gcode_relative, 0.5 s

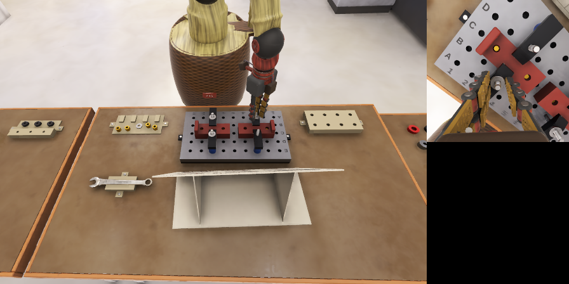R 385 182 95, 0 0 -100, 71 -71 0, 27. Base. Camera 958 61 709, -59 -4 -81, -2 100 -4

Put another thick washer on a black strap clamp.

G91 G1 X0.1 Y-5.2 Z23.2 A0.3 B-0.1 C-1.0 S33.0
